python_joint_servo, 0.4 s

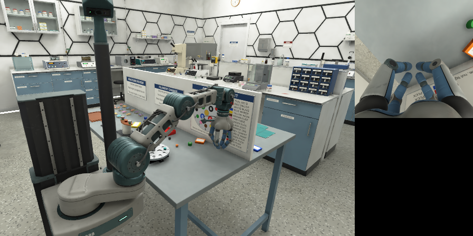R joints -63 -28 50 46 0 84 -13, 119 661 934, 0 0 -100, -26 97 0, 20, tips 0 -20 157, 20 0 158, 0 20 158, -20 0 158. Torso joints 538. Base. Camera 717 -119 1407, -73 60 -33, 63 78 2
arm.servo_j([-1.107, -0.491, 0.872, 0.807, -0.009, 1.461, -0.225])
arm.gripper.move(0.020)
arm.move_thumb(0.000, -0.020, 0.157)
arm.move_index(0.020, 0.000, 0.158)
arm.move_middle(0.000, 0.020, 0.158)
arm.move_ring(-0.020, 0.000, 0.158)
torso.move(0.538)
base.move(0.000, 0.000, 0.000)

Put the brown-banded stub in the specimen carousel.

arm.servo_j([-1.113, -0.488, 0.876, 0.800, -0.003, 1.466, -0.227])
arm.move_index(0.020, 0.000, 0.157)
arm.move_middle(0.000, 0.019, 0.157)
arm.move_ring(-0.019, 0.000, 0.158)
base.move(-0.005, 0.000, 0.000)
